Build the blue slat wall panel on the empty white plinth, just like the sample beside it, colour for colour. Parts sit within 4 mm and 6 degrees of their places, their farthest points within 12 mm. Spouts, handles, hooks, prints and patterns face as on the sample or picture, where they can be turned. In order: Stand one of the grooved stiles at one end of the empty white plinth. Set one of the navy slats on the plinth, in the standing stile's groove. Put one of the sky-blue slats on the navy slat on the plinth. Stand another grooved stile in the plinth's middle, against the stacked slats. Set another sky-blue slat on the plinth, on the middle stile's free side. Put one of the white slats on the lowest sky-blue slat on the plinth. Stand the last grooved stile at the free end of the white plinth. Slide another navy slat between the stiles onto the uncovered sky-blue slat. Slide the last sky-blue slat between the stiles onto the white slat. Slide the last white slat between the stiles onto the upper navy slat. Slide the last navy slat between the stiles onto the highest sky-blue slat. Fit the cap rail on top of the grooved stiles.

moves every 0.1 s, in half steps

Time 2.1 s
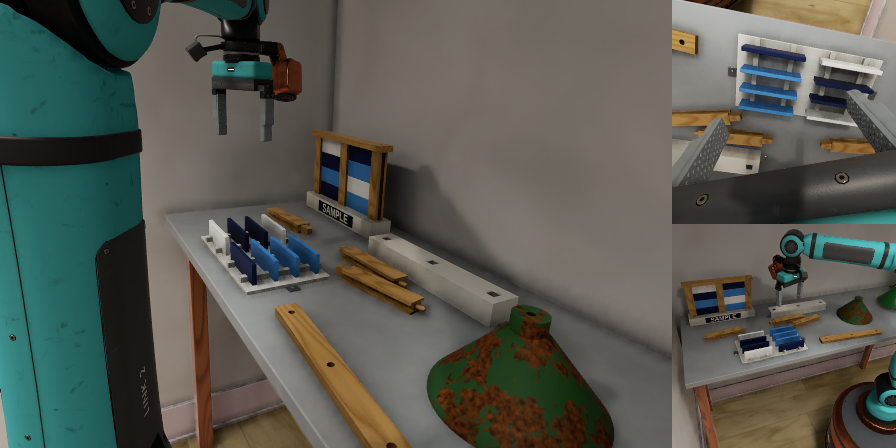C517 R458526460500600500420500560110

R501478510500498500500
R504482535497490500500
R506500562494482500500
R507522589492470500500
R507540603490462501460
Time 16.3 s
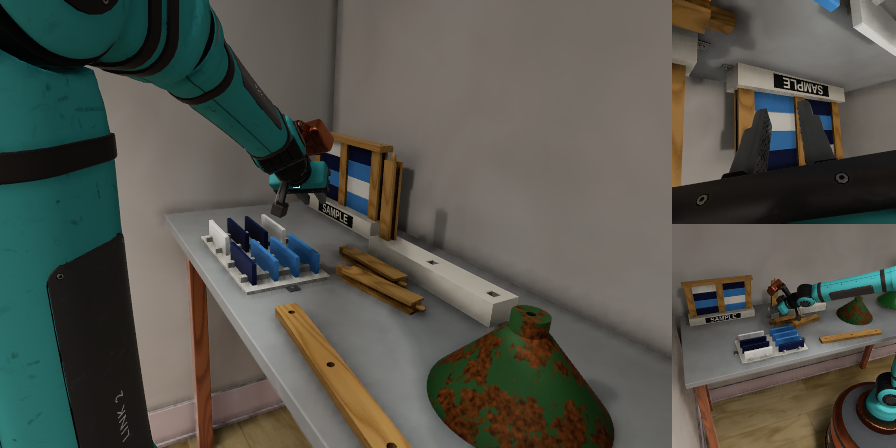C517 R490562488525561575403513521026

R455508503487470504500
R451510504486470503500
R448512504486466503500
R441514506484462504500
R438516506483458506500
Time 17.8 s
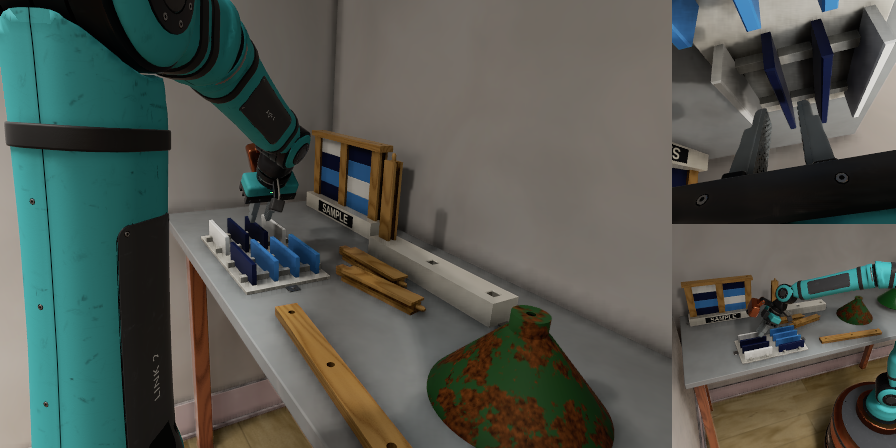C517 R459576495471582550414500450026

R497502500
hold
hold
R499510504
R494522511
R489534520
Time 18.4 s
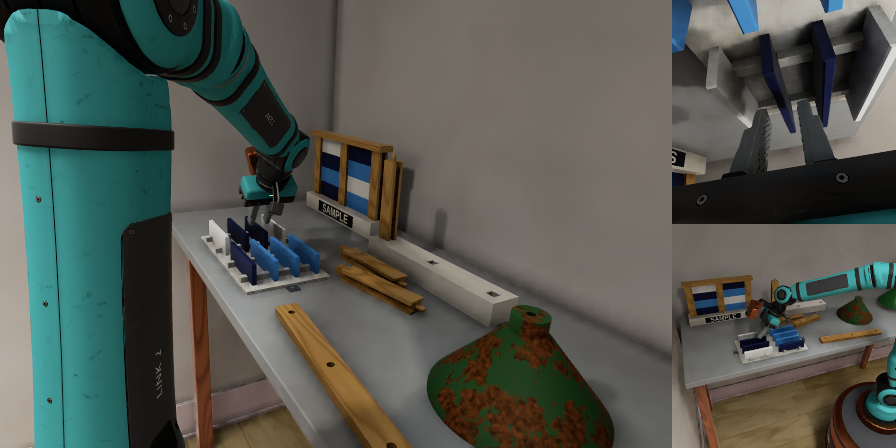C517 R458578496471582550414500449026

R487538524
R489536520
R492528517
R494516508
hold
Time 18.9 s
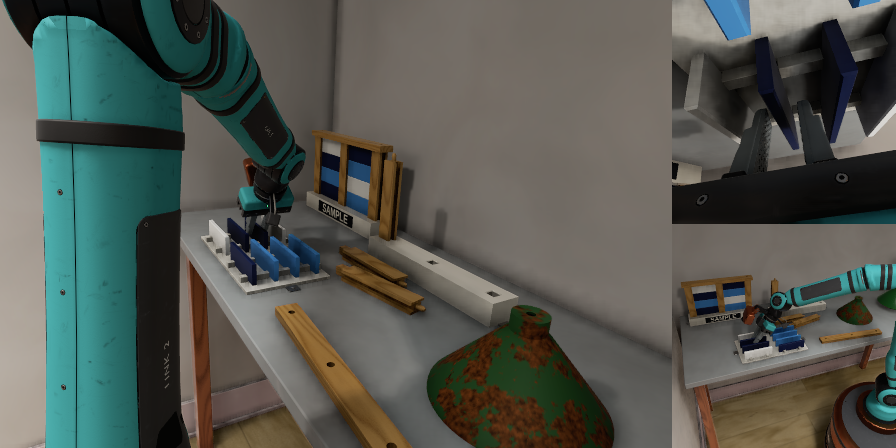C517 R456585500471582550414500449026

hold
R500498497501500499474
hold
hold
hold
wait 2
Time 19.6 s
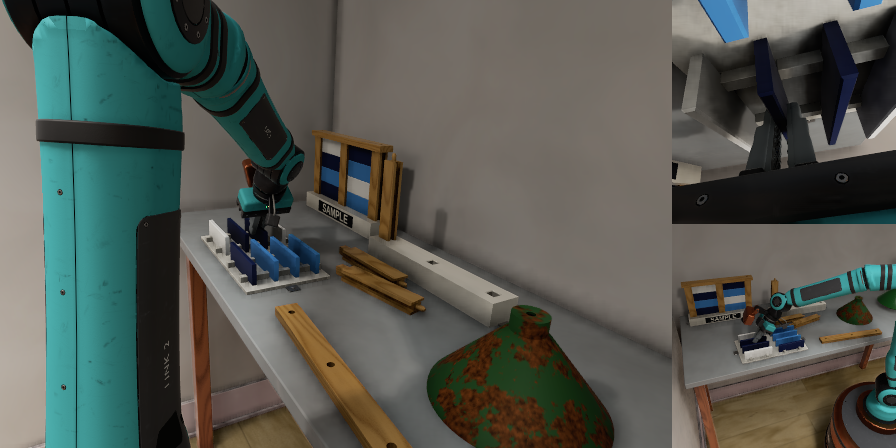C517 R456585500472582550414501449008

R500478497
R503456497
R516428493
R533408487
R559400477
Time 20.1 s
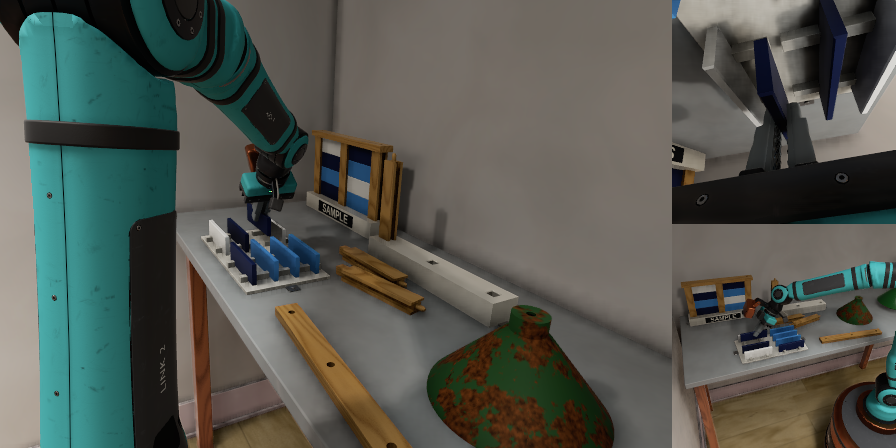C517 R459575499472582550414501449008

R582400469
R599408463
R607414463499500501500
R612418462
R613422460
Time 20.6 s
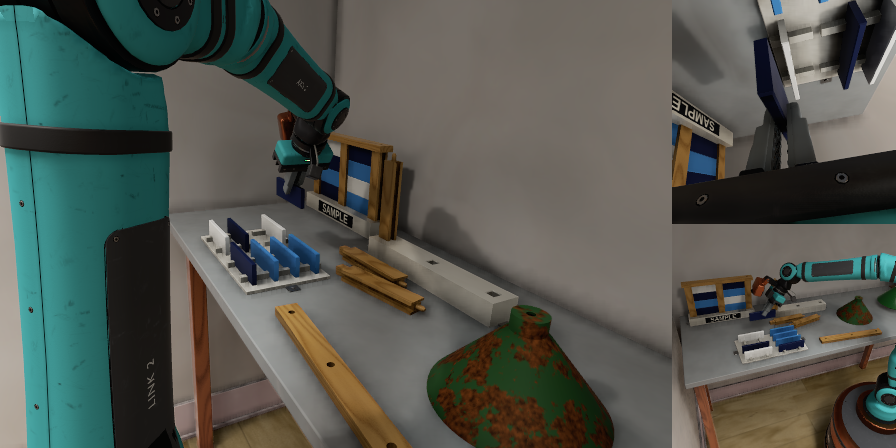C517 R479557492471582550414500449008

R616424460
R616426460
R619426460
R619428460
R619428460
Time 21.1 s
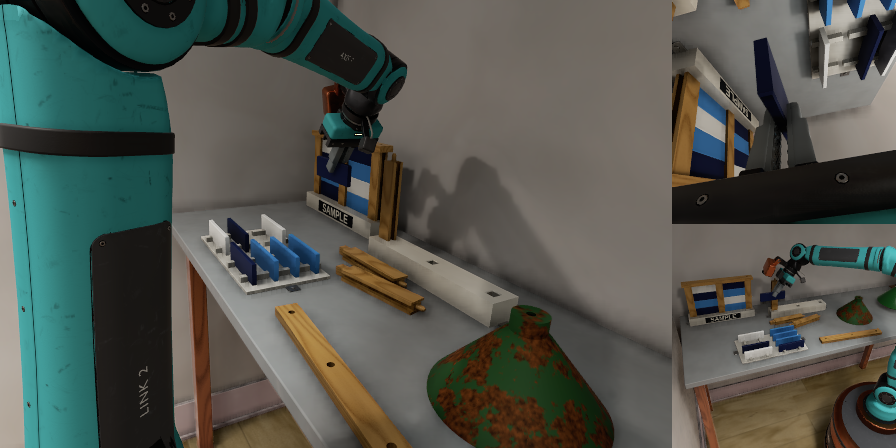C517 R503542485471582549414500449008

R617430462
R617432462
R619434460
R620438462
R620442462
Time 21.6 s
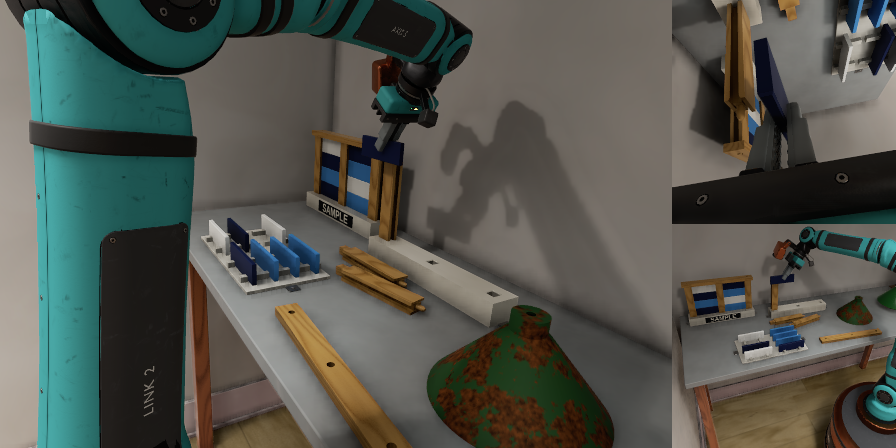C517 R527529477471582550414500449008

R610456466
R593472472
R561496479
R533514487
R511518494
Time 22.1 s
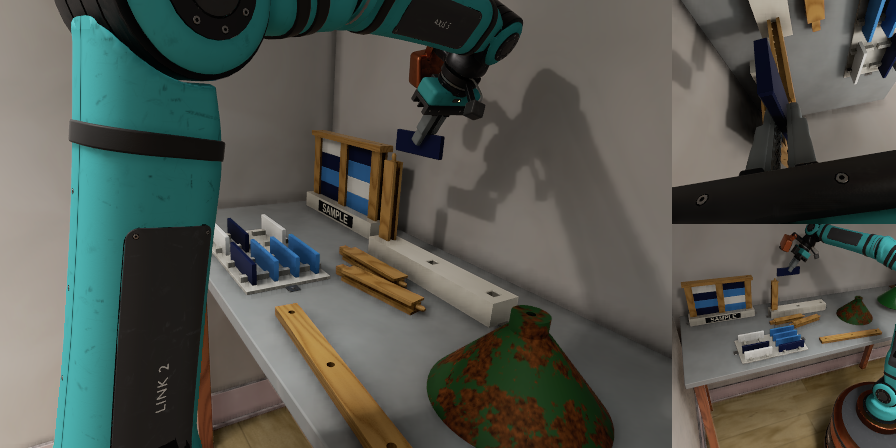C517 R542527473471582549414500449008

hold
hold
hold
R499498499
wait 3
R497498500
hold
hold
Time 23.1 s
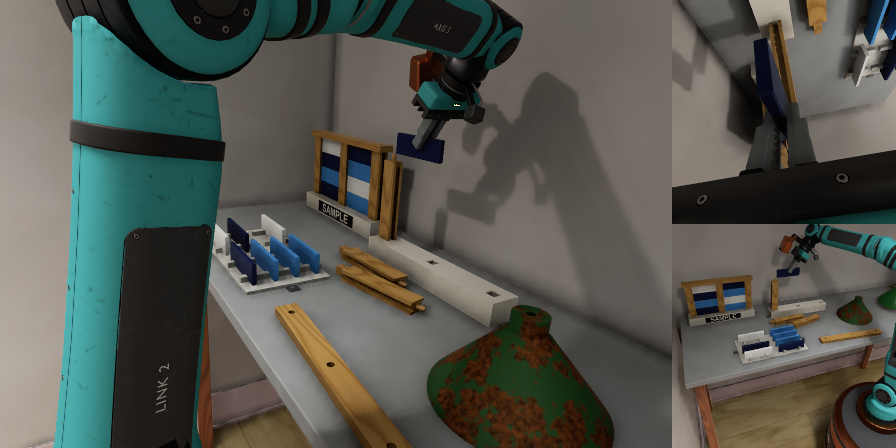C517 R542528473471582549414500449008

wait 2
R499508499
R497518497
R497526497
R497528497
R499530499
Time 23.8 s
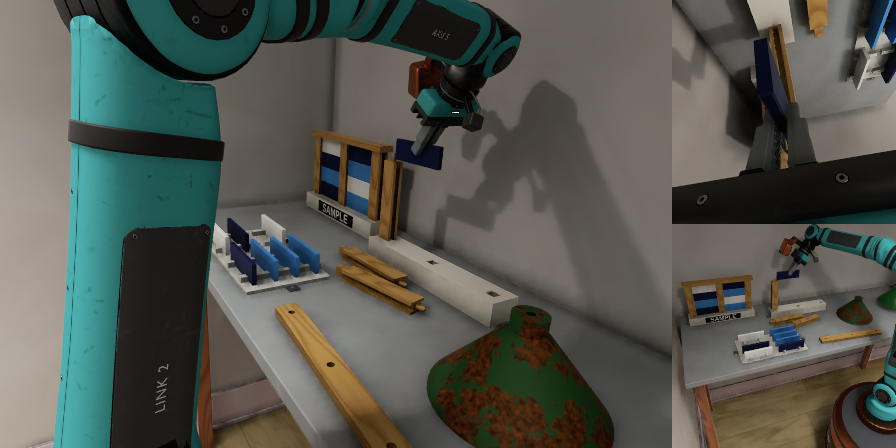C517 R542531473471582549414500449008

R499534499
R499550499
R499570499
R499590499
R499602499
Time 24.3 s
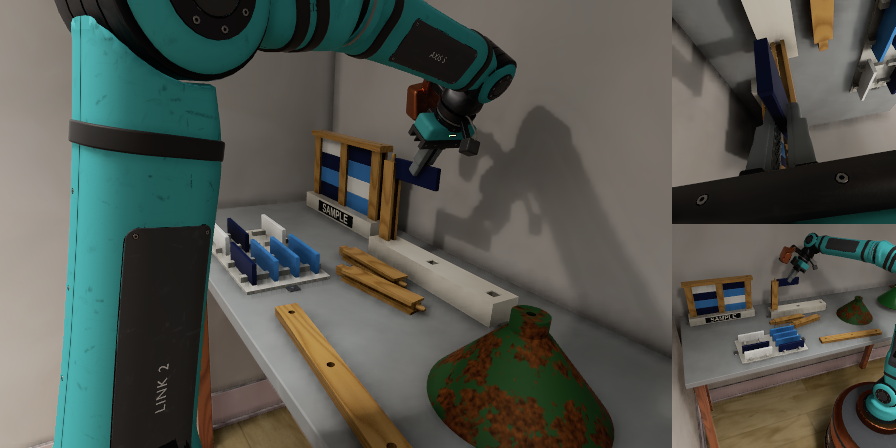C517 R542543473471582549414500449008

R499606499
R500608497
R500608497
R497606497
R497592497
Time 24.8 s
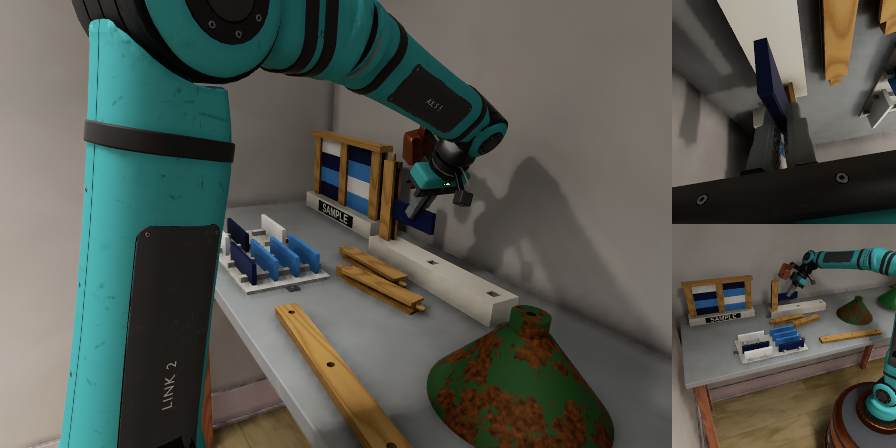C517 R542565473471582550414500449008

R497572497
R499550499
R499534499
R499518499
R499508499
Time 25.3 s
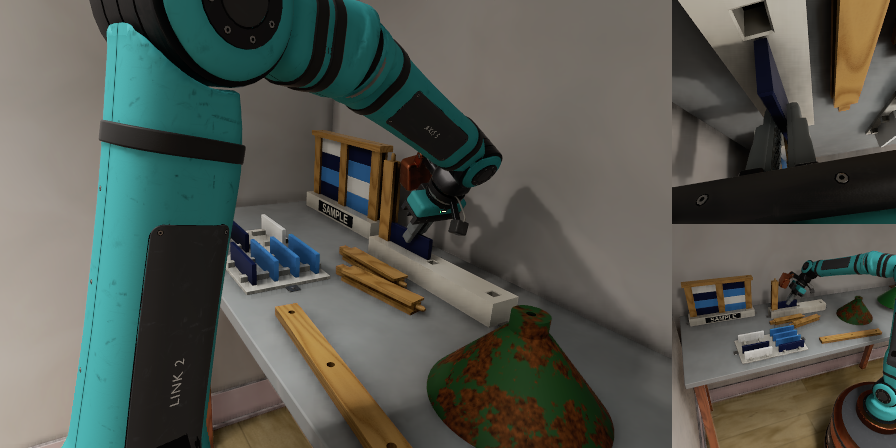C517 R542576473471582550414500450008

hold
hold
R499504499499500501516
hold
hold
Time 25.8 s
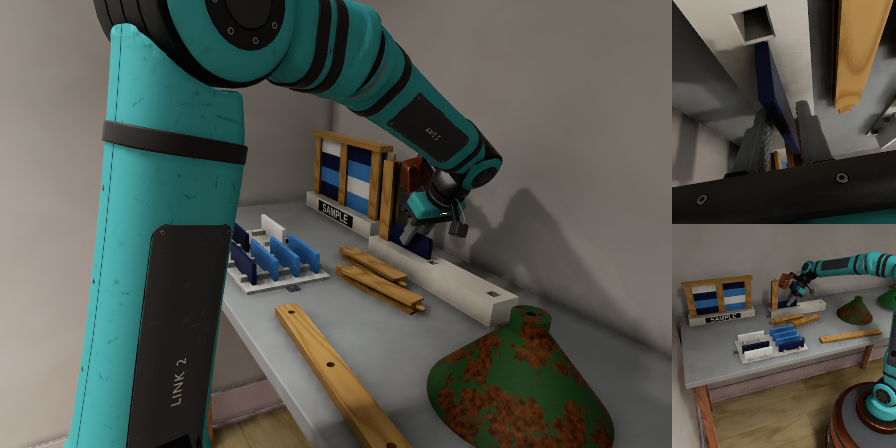C517 R542577473471582549414499450024

hold
hold
hold
R499480499
R497460497
R492440494
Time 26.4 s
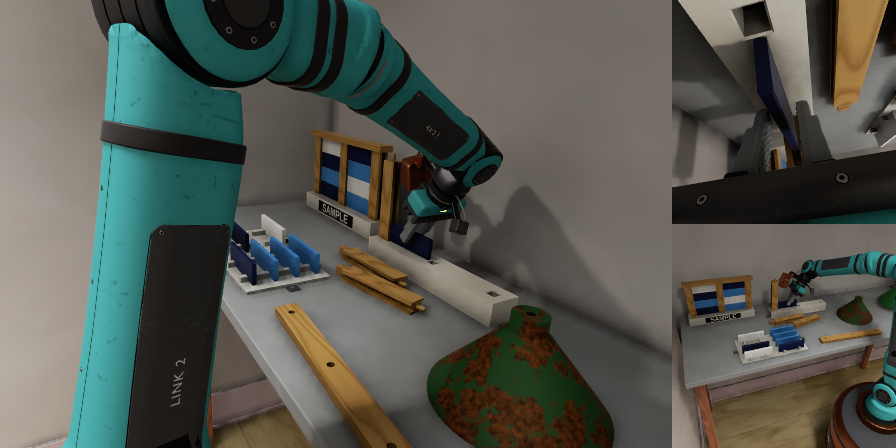C517 R542575473471582549414499449024

R482432490
R452438480
R424450469501500499503
R394470462
R380484459
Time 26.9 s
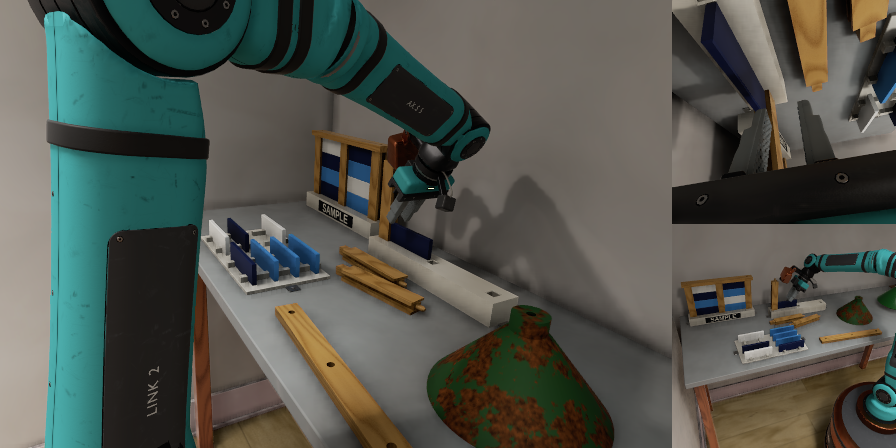C517 R532564469471582550414500450027

R370502463
R368512468
R368522476
R371530482
R376540492
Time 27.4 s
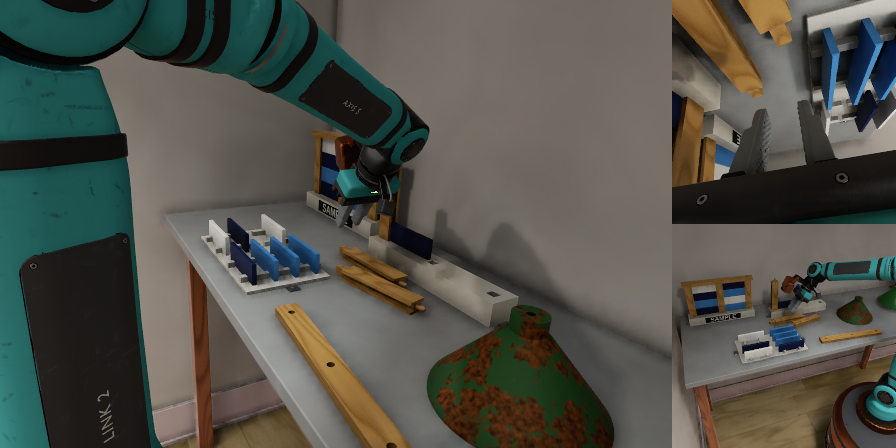C517 R506567463472582550414501450027

R388546499
R415546509
R445542513
R472528511
R489514506
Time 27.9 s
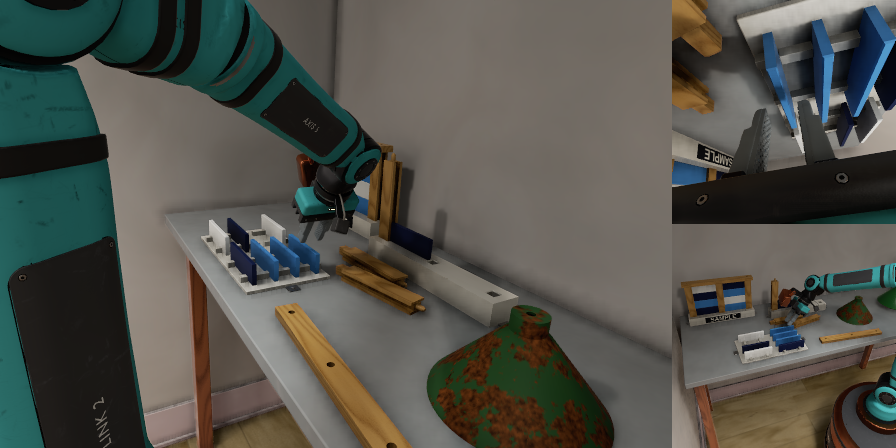C517 R489576465471582550414500450027

hold
hold
hold
R497508506
R493520513
R490534518
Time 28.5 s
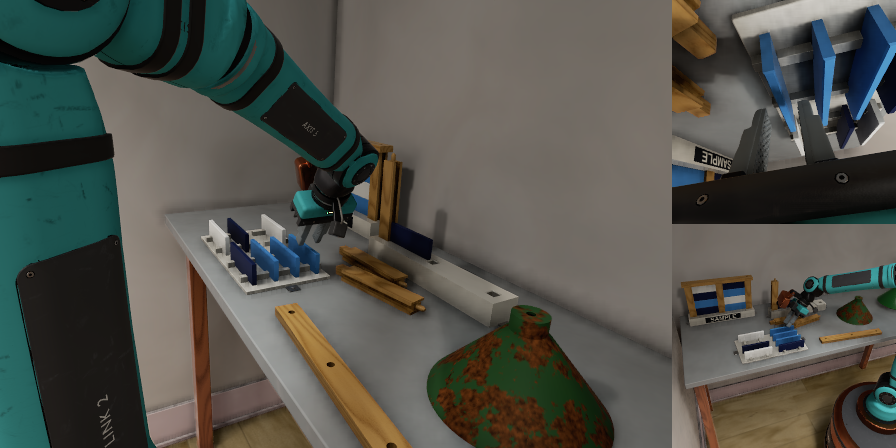C517 R489578466471582550414500450027

R487538521
R489534520
R489528517
hold
R496506504501500499500
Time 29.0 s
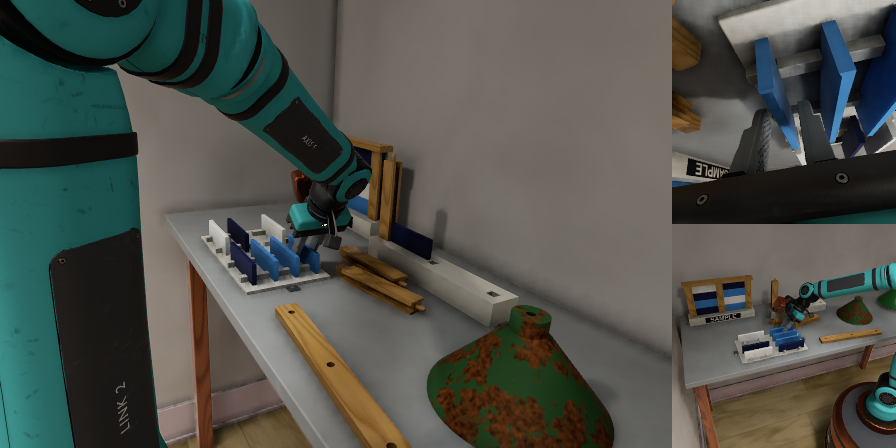C517 R487585470471582549414500450027

R499500499
R500498497501500499473
hold
hold
hold
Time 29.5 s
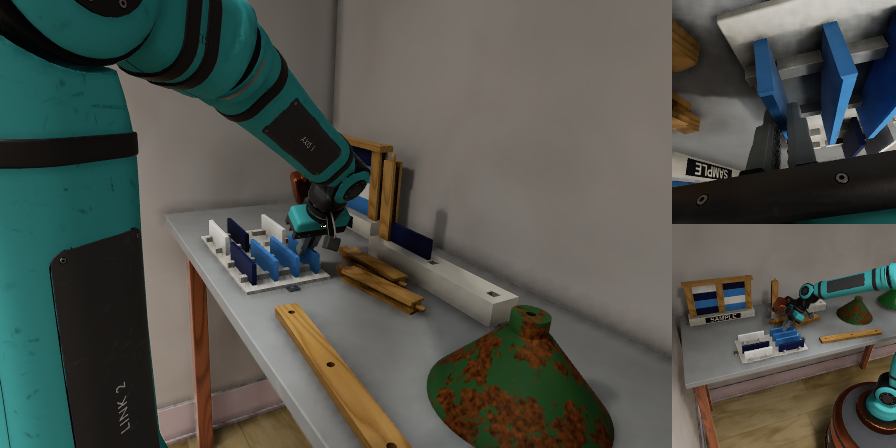C517 R486585470472582550414501450008

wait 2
R499476499
R501452499
R516418499
R534396497
R561386499
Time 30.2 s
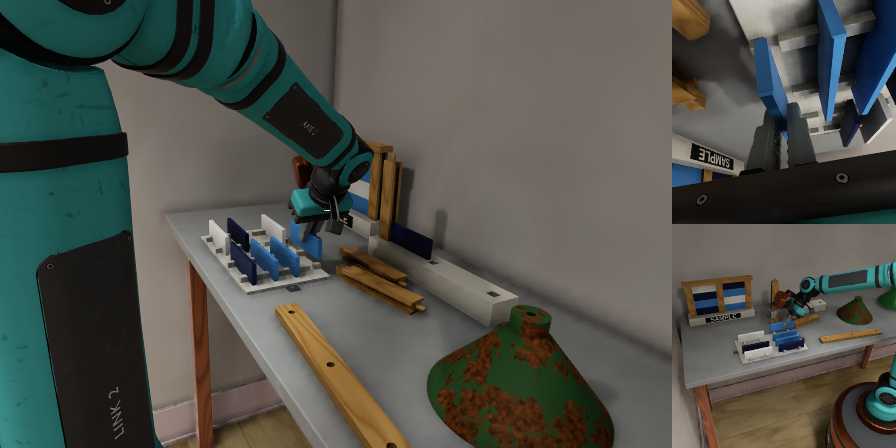C517 R488575470472582550414501450008

R579382500
R593384500499500501500
R599388500
R603392501
R606394501
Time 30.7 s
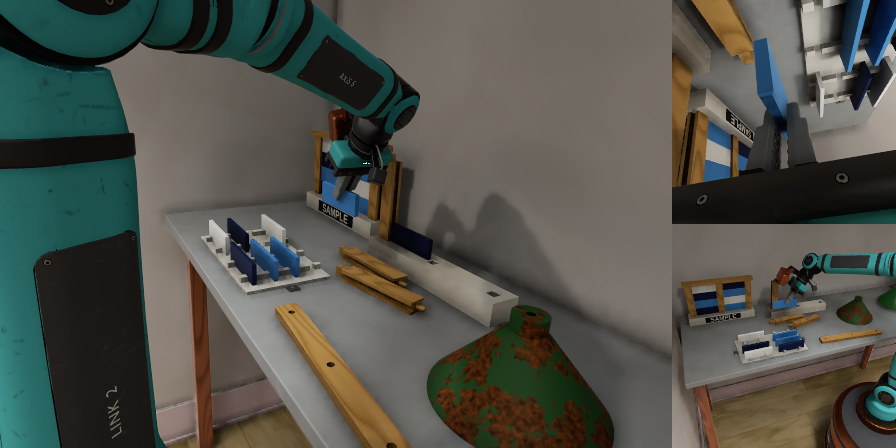C517 R506552470471582549414500449008

R609394504
R612398504
R613402506
R615408507
R605422508
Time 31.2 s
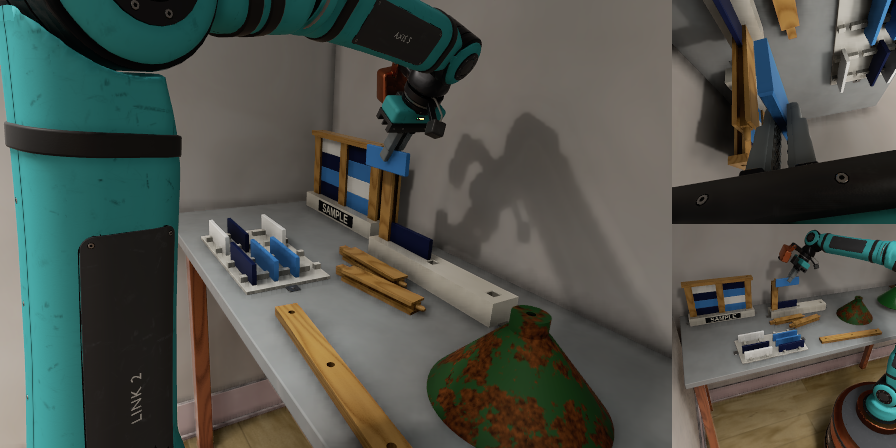C517 R529532471471582549414500449008

R591444508500500500500
R562476506
R534502503
R514512500
R503510500
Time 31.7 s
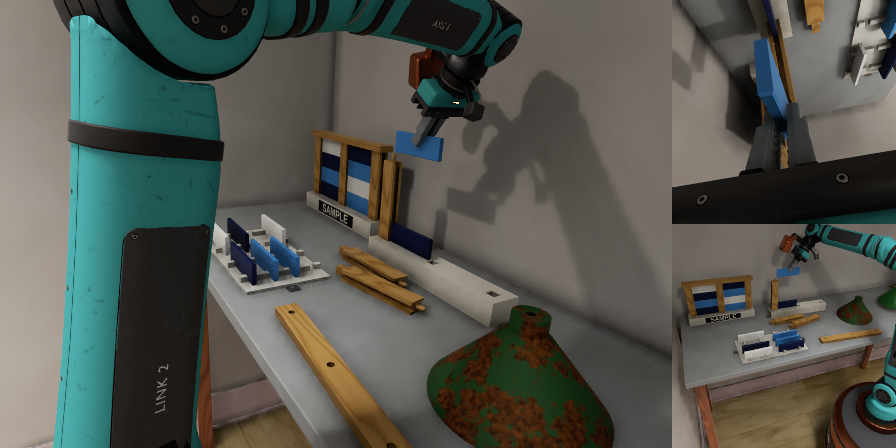C517 R541527473471582549414500449008

hold
hold
hold
R499508499
R499516499
R499524499
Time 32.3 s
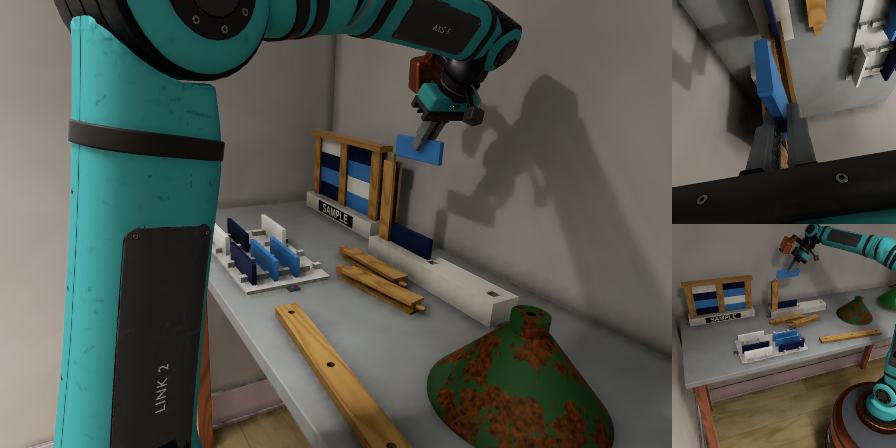C517 R542529473471582549414500449008

R499526499
R499528499
R499532499
R499548499
R499566499
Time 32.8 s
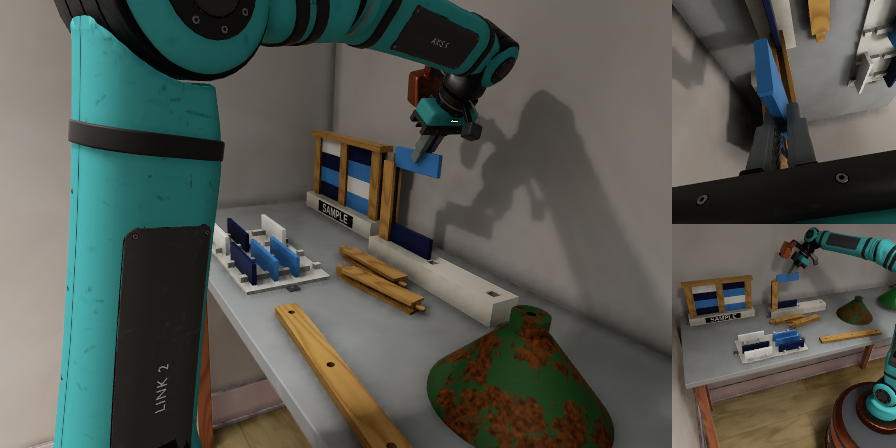C517 R542536473471582549414500449008

R499586499
R499596499
R499602499
R499600499
R499586499
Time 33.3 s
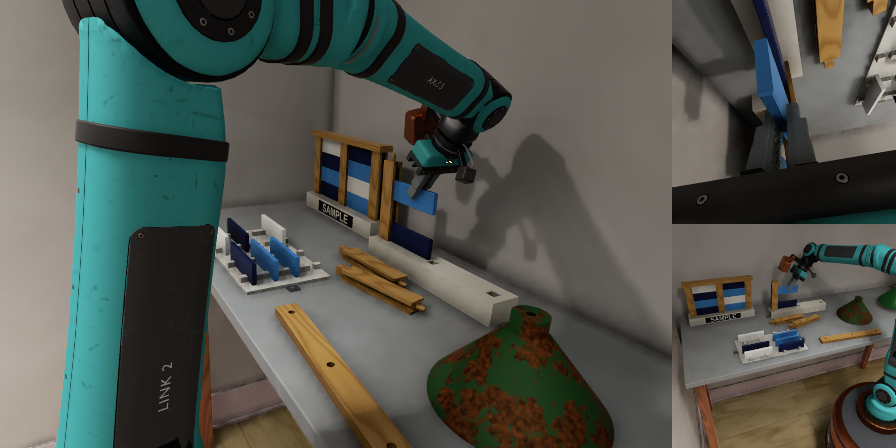C517 R542555473471582549414500449008

R499568499
R500546497
R500532497
R500518497
hold
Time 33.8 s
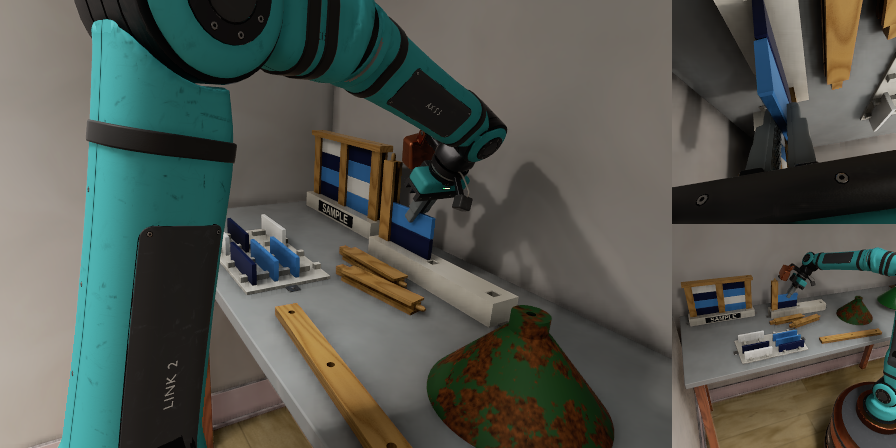C517 R542565473471582550414500449008

hold
R499504499500500500516
hold
hold
hold
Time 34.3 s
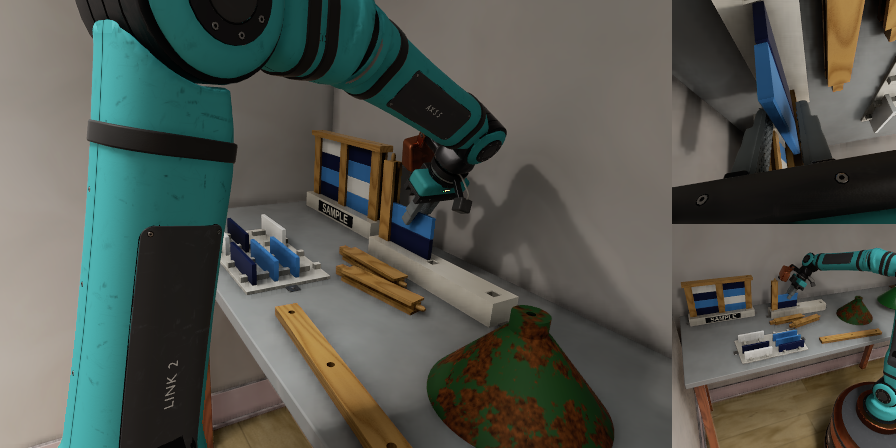C517 R542566473471582550414500449024

hold
hold
hold
hold
R499480499
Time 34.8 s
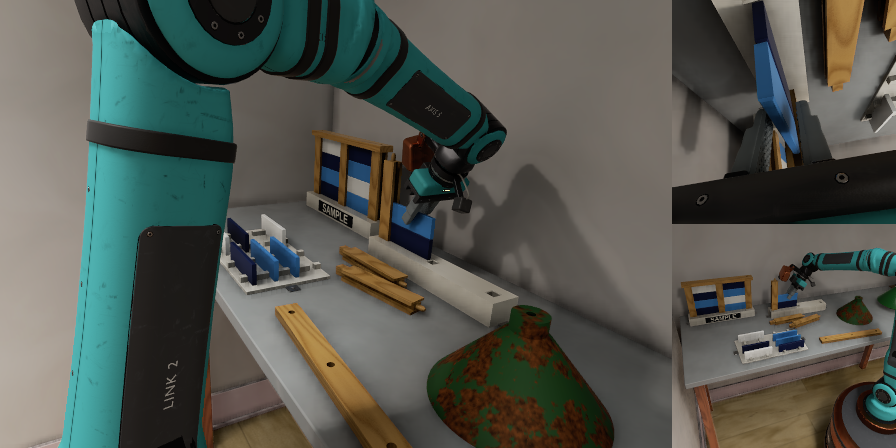C517 R542566473471582550414500449024

R497462497
R493444496
R486440489
R467448470503498503500
R450464448506498503519
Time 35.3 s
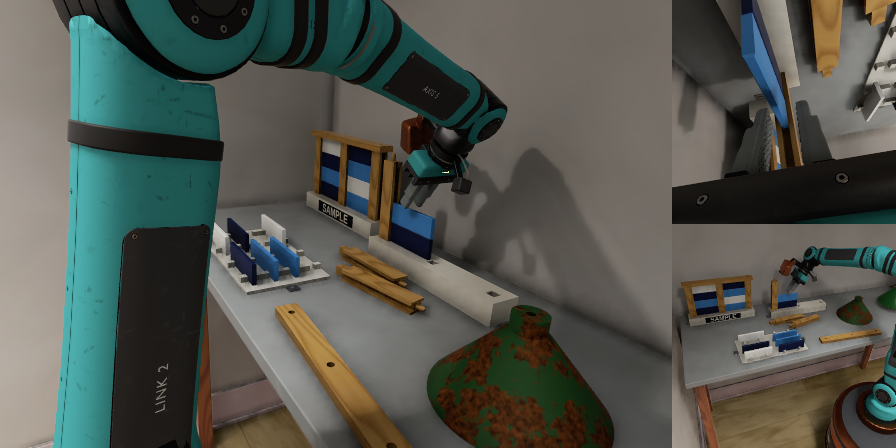C517 R539556470470582550414500449025

R445496425508496506500
R453526417508496506500
R473564419508496506500
R487590431508496506500
R494608452508494506500
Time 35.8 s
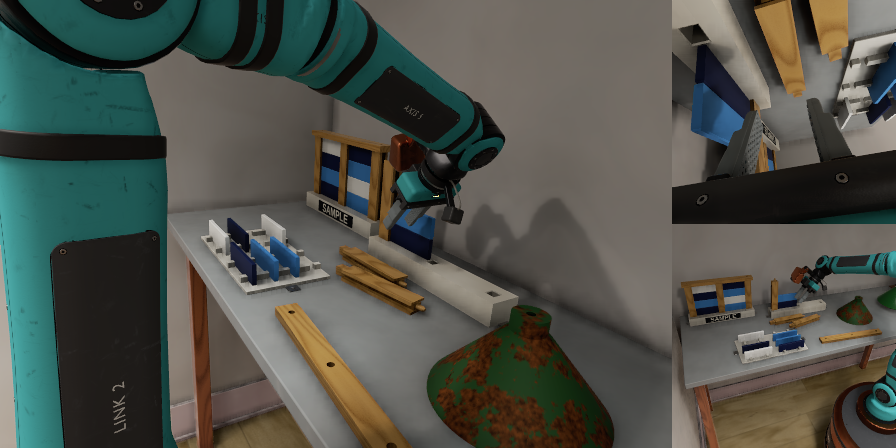C517 R532565456466577554415500447043

R493610473508494506500
R490592496
R487566507
R489534508501500501500
hold
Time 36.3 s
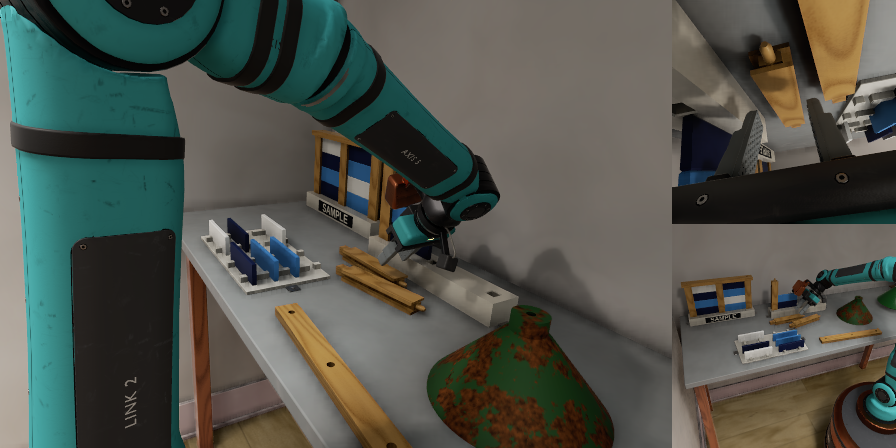C517 R530581455463574556416500445043

hold
hold
hold
R493510510
R484524521
R477538531
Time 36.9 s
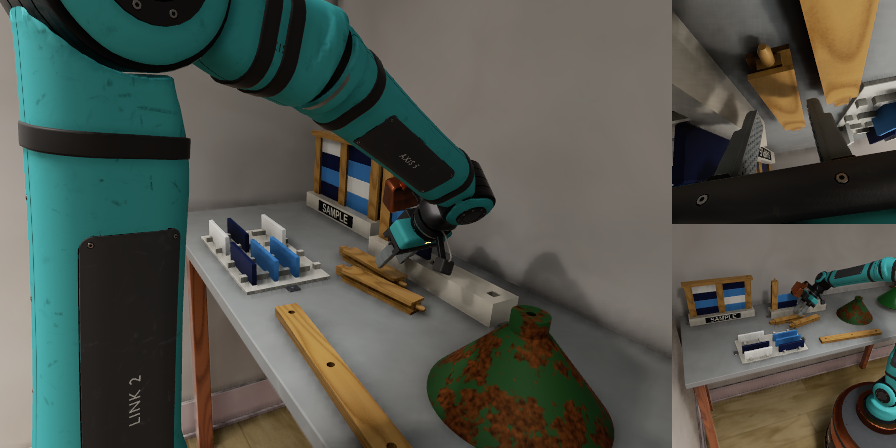C517 R529584457463574556416500445043

R476542535
R479538530
R482530524
R487520513
R494508506
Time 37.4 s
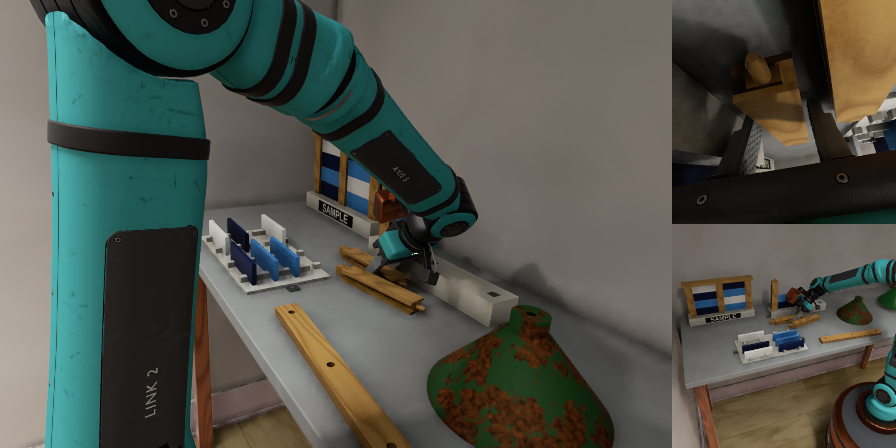C517 R526591462463574556416500445043

hold
R499496499500500497460
R499496499500500497460
R499496499500500500460
R499498499500500500490
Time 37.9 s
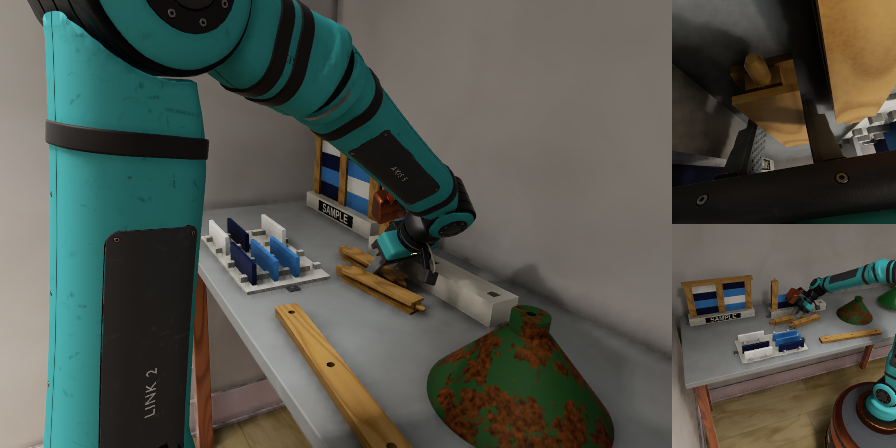C517 R525591462464575556416500445034

R500498500500500500490
R499498499500500500490
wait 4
R500476497500498497500
R500456497500496494500
R503440492497488483500
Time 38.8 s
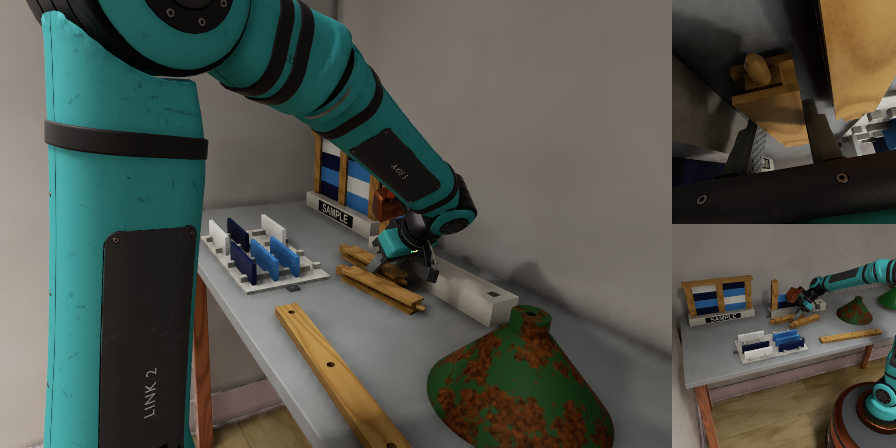C517 R526588462464575555417501445034

R504436484494482475500
R508440480493474465500
R510440479491472460500
R514444477490470459500
R517446477489472458500
